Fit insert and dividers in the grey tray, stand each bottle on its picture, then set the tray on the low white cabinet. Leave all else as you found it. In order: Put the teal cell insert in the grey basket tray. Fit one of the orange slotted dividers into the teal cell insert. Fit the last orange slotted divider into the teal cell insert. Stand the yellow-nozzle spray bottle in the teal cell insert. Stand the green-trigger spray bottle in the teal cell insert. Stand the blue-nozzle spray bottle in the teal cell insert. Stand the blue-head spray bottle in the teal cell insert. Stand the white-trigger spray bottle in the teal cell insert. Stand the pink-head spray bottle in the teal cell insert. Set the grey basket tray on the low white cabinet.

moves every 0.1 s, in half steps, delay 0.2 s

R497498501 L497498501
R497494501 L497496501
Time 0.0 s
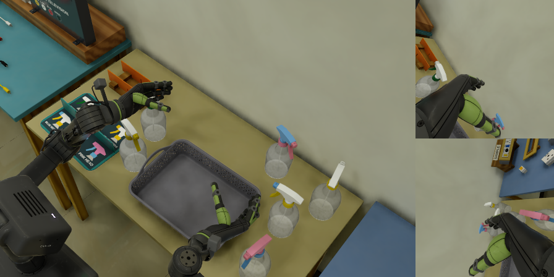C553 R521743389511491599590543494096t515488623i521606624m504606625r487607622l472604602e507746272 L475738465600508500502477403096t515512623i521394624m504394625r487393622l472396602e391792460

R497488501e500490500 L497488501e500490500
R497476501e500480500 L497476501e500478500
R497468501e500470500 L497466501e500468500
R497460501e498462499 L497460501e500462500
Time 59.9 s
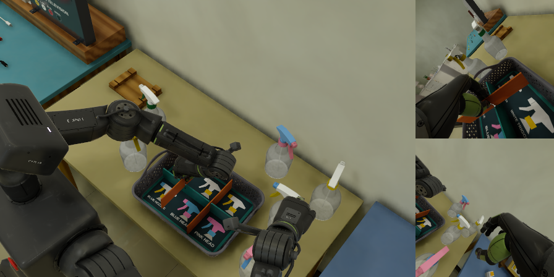C553 R551742369521596521543472586036t515521624i524573626m506573625r490540566l479539560e507725271 L488806441483599497577511437000t515457624i523446625m507446625r490457556l478458551e446739441

L499536497e497524479
L499534494
L497528493
L497522493
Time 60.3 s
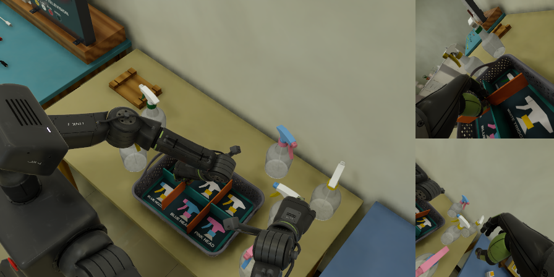C553 R551743369520596521543472586036t515521624i524573626m506573625r490540566l479539560e507724271 L488811441483599497577512437000t515457624i524446626m507446625r490457556l478458551e446742437

hold
hold
hold
L497508498499500497500
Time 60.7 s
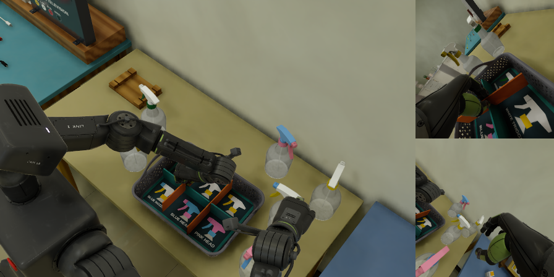C553 R551742369521596521543472586036t515521624i524573626m506573625r490540566l479539560e507725271 L488811441483599498577512437000t515457624i524446626m507445625r490457556l478458551e446742437

L497498501t505468483i496517492m498516492
L496496502500500500500t501488496i499506498m499506498
Lt500501500i500499500m499499500
Lt499502499i500496500m499497500
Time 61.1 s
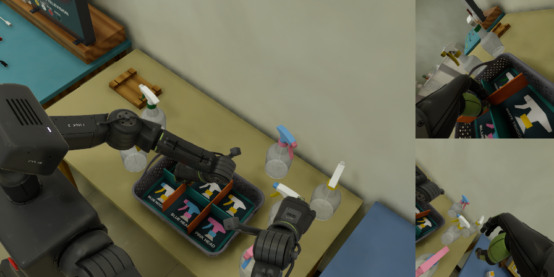C553 R551743370520596521543472586036t515521624i524573626m506573625r490540566l479539560e507725271 L488811441483599497577511437000t515458624i523446626m508446625r490457556l478458551e446742438

Lt500504499i500495500m500495500
Lt500508500i500493500m500492500r500501502l500502504
Lt500509500i500496500m499495500r500502506l500501503
Lt500509501i500499500m499499500r500501504l501502506
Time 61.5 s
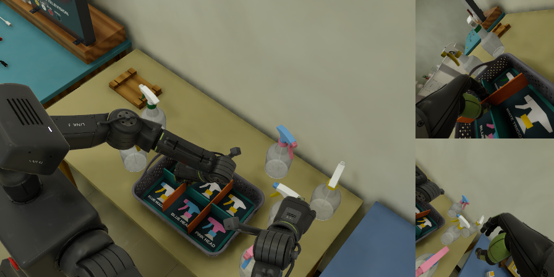C553 R551743369520596521543472586036t515521624i524573626m506573625r490540566l479539560e506725271 L488811441483599498577511437007t515462623i524440626m507440625r490457557l478459551e446742438

L498494499t500507501l501500503
L498480499r500500502l500500503e505482503
L497464498498500499500t500501500l500500502e505468515
L495466492491504499500t500497500r500500502e500472519
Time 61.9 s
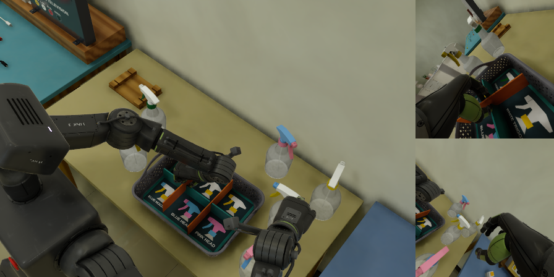C553 R551743369520596521543472586036t515521624i524573626m506573625r490540566l479539560e507725271 L488809440484599498577511437016t515471624i524439626m506439625r490459561l478460556e446741439

L495480485481506500500r500500502e498486515
L496494483481506500500t500497500r500500502l501500501
L497502489486506500500r500500502
L497512493
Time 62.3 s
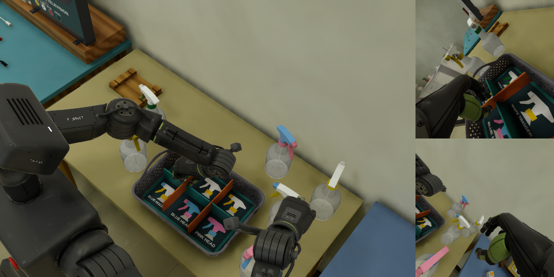C553 R551743370520596521543472586036t515521624i524573626m506573625r490540566l479539560e507725271 L488805437484598488575504434014t515468624i524439626m506439625r490459564l478460558e445737443

L497520498497500501500r500501501l500501501
L497526498r500501501
L497534498
L498538496i501496501
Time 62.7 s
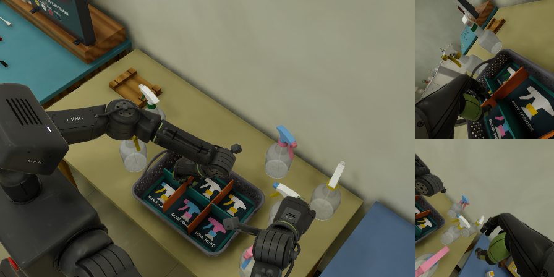C553 R551742369521596521543472586036t515521624i524573626m506573625r490540566l479539560e506725271 L488807437483597486574503433011t515467624i523443624m506439625r490460565l479461559e445738442

L499540497i502493502
L498542496i502490503
L496544495i503487506e495532485
L498528496
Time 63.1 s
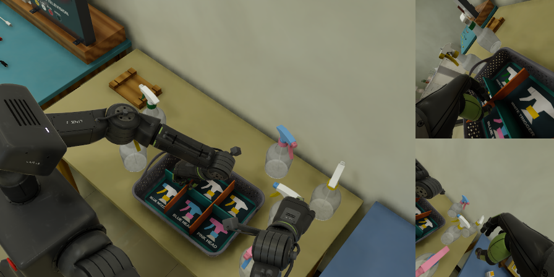C553 R551742369521596521543472586036t515521624i524573626m506573625r490540566l479539560e507725271 L488811437483598486574503433010t515467624i523444623m506439625r490460566l478461560e446741440

Li503490504
Li503488505
Li503487505
L498526496i504486505
L497516498i504485505
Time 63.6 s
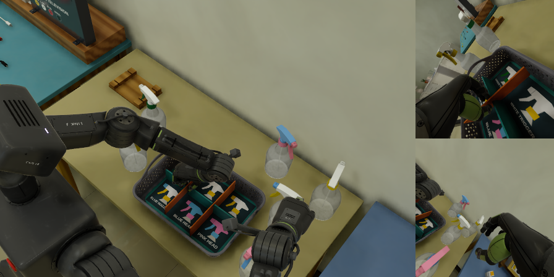C553 R551742369521596521543472586036t515521624i524573626m506573625r490540566l479539560e507725271 L488811437483598487574504433010t515467624i523445623m506439625r490460566l478461560e445742440

L494502501i504485504
L495488504496500500500i503485504
L498478503
L505476496i500499500
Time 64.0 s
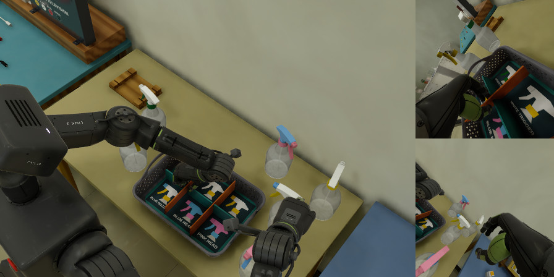C553 R551743369520596521543472586036t515521624i524573626m506573625r490540566l479539560e507725271 L488810437483598486574503433014t515467624i525436627m506439625r490460566l478461560e445741442

L508480491i498509498
L505490492i498510497
Li498507498
L497498501i499503499
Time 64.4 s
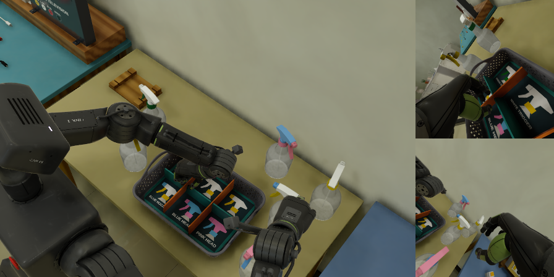C553 R551742370521596521543472586036t515521624i524573626m506573625r490540566l479539560e507725271 L490806436484597485574502433015t515467624i525434627m506439625r490460566l478461560e446739440

hold
hold
hold
L497506501
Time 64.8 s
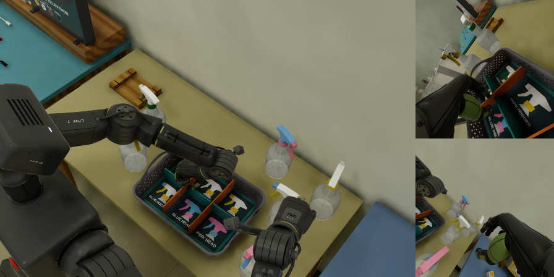C553 R551743370520596521543472586036t515521624i524573626m506573625r490540566l479539560e507725271 L490806436483597485574502433013t515467624i524439626m506439625r490460566l478461560e446739440

L499514502
L496516502
L494522501
L494530501
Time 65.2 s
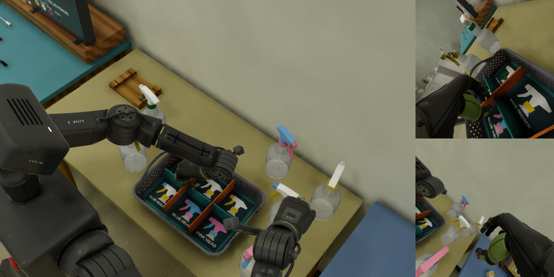C553 R551742369521596521543472586036t515521624i524573626m506573625r490540566l479539560e507725271 L490807436483597485574502433012t515467624i523441625m506439625r490460566l478461560e446740440

L496534500i501495502
L497530498i502492503
Li503487504m501501501
Li503485505
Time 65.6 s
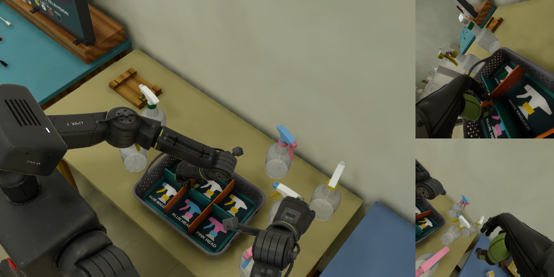C553 R551742369521596521543472586036t515521624i524573626m506573625r490540566l479539560e507725271 L490810437483597486574503433008t515467624i522449622m506438624r490460566l478461560e446741438

Li503483505m501502502
Li503481505
L496526500i504480505m501503502
L494532501i504478505
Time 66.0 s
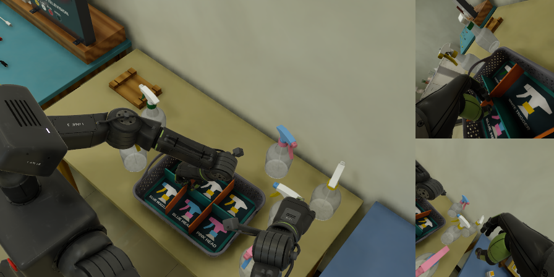C553 R551742369521596521543472586036t515521624i524573626m506573625r490540566l479539560e507725271 L490810437483597485574503433009t515467624i522448623m506438625r490460566l478461560e446741438

L496536502i504477505m501504501
L496538502i504476505
L496536502i504475505m501505501
L496540502i505473505
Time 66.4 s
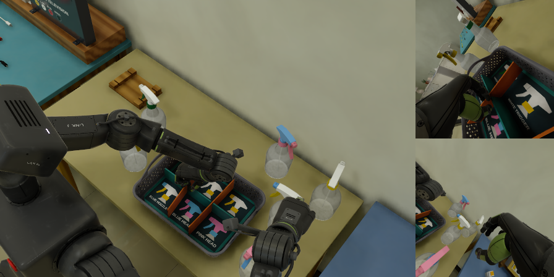C553 R551742369521596521543472586036t515521624i524573626m506573625r490540566l479539560e507725271 L490811436482597486574503433010t515467624i523446623m506437625r490460566l478461560e447742437

Li505472505m500506501
Li505470506
L496540502i505468506
Li506467506m501506501
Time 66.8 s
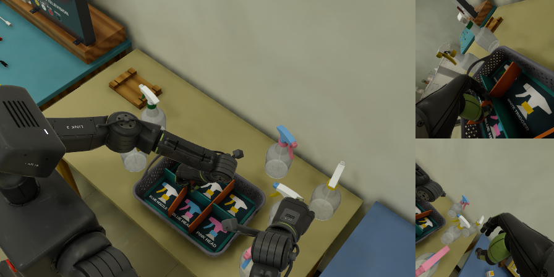C553 R550742369521596521543472586036t515521624i524573626m506573625r490540566l479539560e507725271 L490811437482598486574504433010t515467624i522447623m506438625r490460566l478461560e447742436

L494538501i506467505
L494524501i506466504m501507500
L494506501i506465504
L493490503m500509499
L491482504499498497500t500505500i505464501m500506497
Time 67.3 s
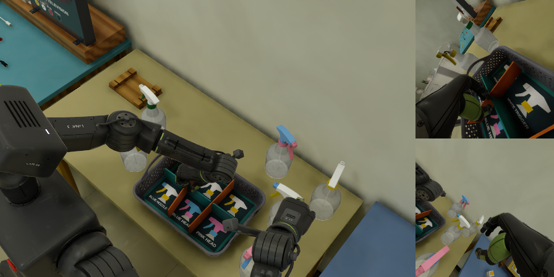C553 R551743369521596521543472586036t515521624i524573626m506573625r490540566l479539560e507725271 L490810436483597486573503432015t515467624i524440625m507434628r490460566l478461560e446742438

L482482498503496495500i503469499e490488527
L473486495507492493500i500493499m499502496
L474490496507492493500i496521499m499495499
L479494496506494494500i496526499m499494500
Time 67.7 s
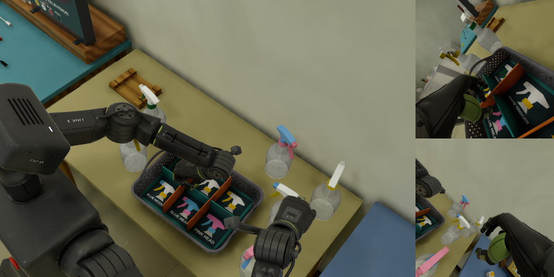C553 R551743370520596521543472586036t515521624i524573626m506573625r490540566l479539560e507725271 L487807437486598488576503435033t515471624i528407626m507440625r490460566l478461560e444740444

Li497519498
L496498500
Li500503500
hold
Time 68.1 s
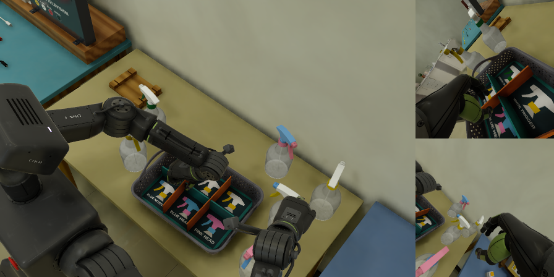C553 R551742369520596521543472586036t515521624i524573626m506573625r490540566l479539560e506725271 L485807436489599490577503437023t515472624i524433625m506434625r490460566l478461560e442741447

L494500501
L489506507501498498500
L484514514503496499500
L486522510
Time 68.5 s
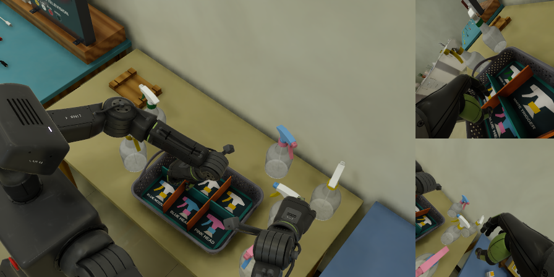C553 R551743369520596521543472586036t515521624i524573626m506573625r490540566l479539560e507725271 L484808437489599491578503437022t515472624i524434626m506434625r490460566l478461560e441741448

L492526505
L497528501
L497526501
L497514501
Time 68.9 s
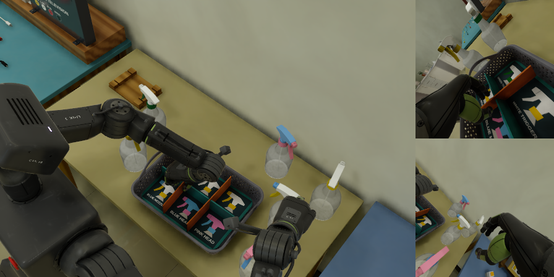C553 R551743370520596521543472586036t515521624i524573626m506573625r490540566l479539560e507725271 L483813438489599491579503438022t515472624i524434626m506434625r490460566l478461560e440744447

hold
hold
Lt500496500i500506500m500505500
hold
Lt500496500i500506500m500505500
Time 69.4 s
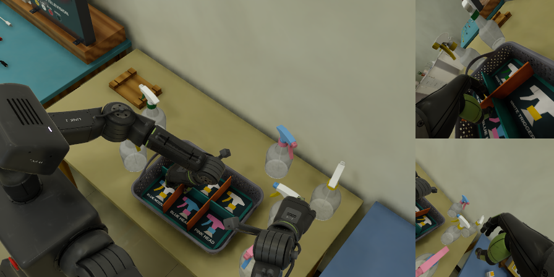C553 R551743369520596521543472586036t515521624i524573626m506573625r490540566l479539560e507725271 L483816438489599491578503438021t515471624i524435626m506435625r490460566l478461560e440745446

Lt500496500i500506500m500505500
Li500506500m500505500
Lt500496500i500506500m500505500
Lt500496500i500506500m500505500
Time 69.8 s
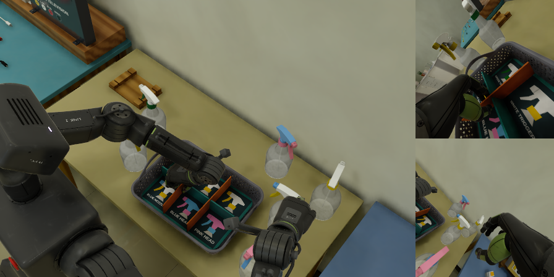C553 R551743369520596521543472586036t515521624i524573626m506573625r490540566l479539560e507725271 L483815438489599491579503438008t515466624i524443626m506442625r490460566l478461560e440745447

Lt500496500i499502499m500505500
Lt500496500i499500499m500505500
Lt500493498i498507498m500503498
Lt502477490i497515495m499510494r500500498l501499498
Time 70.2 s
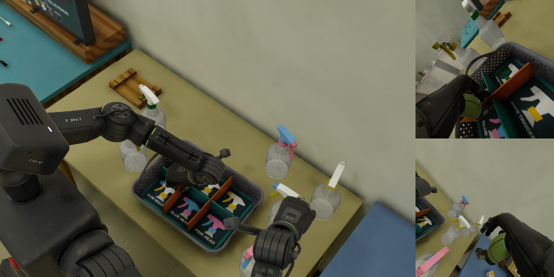C553 R551743369520596521543472586036t515521624i524573626m506573625r490540566l479539560e507725271 L483815438489599491579503438001t515463625i524446626m506448626r490460566l478461560e440745447

Lt505463479i494523490m498517489r500500497
L497500498t506460474i493524487m498519487l501500497
L497508498t506459475i492523488m498520487r500500497l501500497
L498514499r500500497
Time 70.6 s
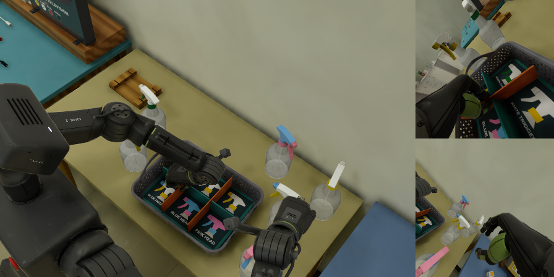C553 R551743369520596521543472586036t515521624i524573626m506573625r490540566l479539560e507725271 L483816438489599491579503438000t515460624i524449626m507448625r490460563l479461557e440745446

L498520499498500499500l500500498
L498526499r500500497l500500498
L498530499
L498532499i492523488r500499497l500499498e499524483
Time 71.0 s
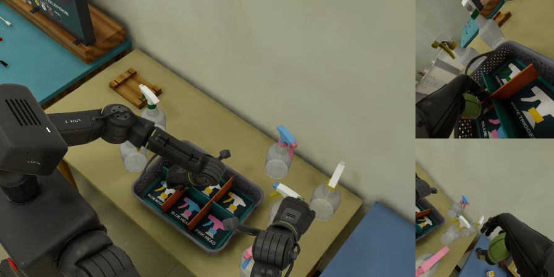C553 R551742369521596521543472586036t515521624i524573626m506573625r490540566l479539560e507725271 L483817438489599492579503438000t515460623i524450626m506449624r490460560l479461555e441746445

L497530498
hold
Lr500499499l500499498
hold
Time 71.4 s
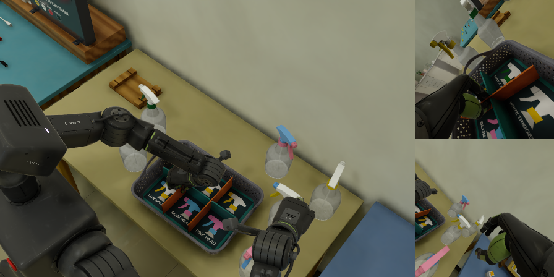C553 R551742369521596521543472586036t515521624i524573626m506573625r490540566l479539560e507725271 L483817438489599492579503438000t514460623i524450626m506449624r490459557l478459552e441747444

hold
L497514498500500500500r499499499l500499499
L498500499t505468484i494518492m498515492
L497498501t501488496i498506498m499506498r500499500
Lt500501500i500499500m500499500r501501501l500501501
L496500500501500498500t500502499i500497500m500497499
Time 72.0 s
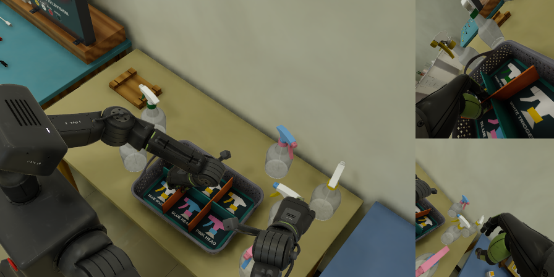C553 R551743369520596521543472586036t515521624i524573626m506573625r490540566l479539560e507725271 L483817438489599492579503438000t515461624i524450626m507449625r490458556l478458550e440747445

Lt500504499i500495500m500495499
Lt500508500i501485500m500490500r500501502l500500501
Lt500508500i501483499r499501506l501501505
Lt500504501i500486499l501501504
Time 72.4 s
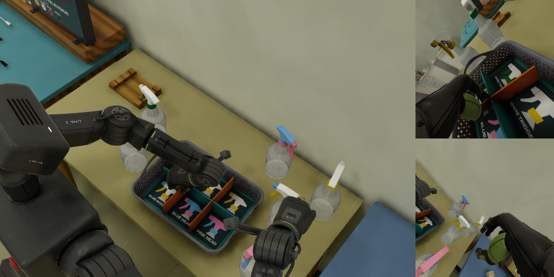C553 R551743369520596521543472586036t515521624i524573626m506573625r490540566l479539560e507725271 L483817438490599492579503438004t515465623i524449626m507445624r491459557l478459551e440747445

Lt500499501i499497499m500498501
Li499503500r500500502l500500502
L497494501r500500502
L497468501i500502500r500500502l500500502
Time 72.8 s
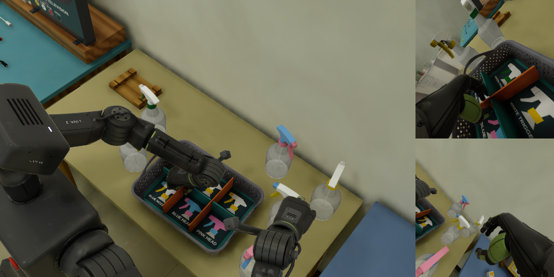C553 R551743369520596521543472586036t515521624i524573626m506573625r490540566l479539560e507725271 L483817438490599492579503438019t514470624i524434625m507437625r490460563l478460556e440747445

L496440502t500506500i500495500m500495500r500500502l500500502e502464523
L489424507499510497500t500513500i500488500m500488500e498442541
L480420513501522494500r500500501e492430551
L475426517503530492500e483426553
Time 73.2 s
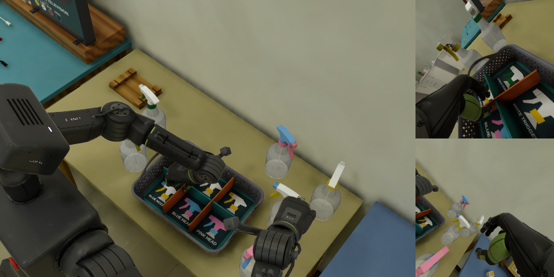C553 R551743369520596521543472586036t515521624i524573626m506573625r490540566l479539560e507725271 L483809438490599492578503437022t514472625i523435625m507434625r490460565l478460558e440740451

L471436520503534492500l501501501e482418548
L468442520503534492500e474428545
L468442520503534492500
L470442521503536492500
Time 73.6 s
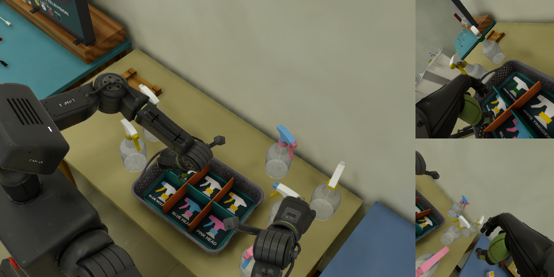C553 R551743370520596521543472586036t515521624i524573626m506573625r490540566l479539560e506725271 L478793442495600496561500421041t514482625i523425625m507425625r490460566l478461559e434723463

L470440521503536492500
L470444521501536491500
L470448521501536491500
L470454521504534490500
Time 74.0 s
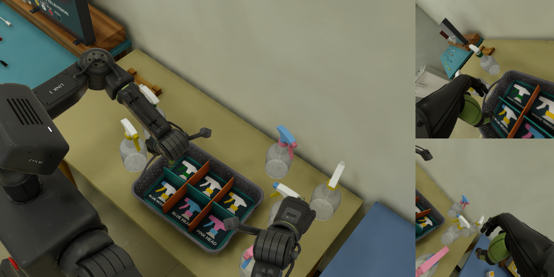C553 R551743370520596521543472586036t515521624i524573626m506573625r490540566l479539560e506725271 L472781447502600499537498407042t514482625i523425625m507425625r490460566l479461560e424713472

L470460521504534490500
L470466521503536492500
L469470523503536492500e434470527
L469476523504536490500
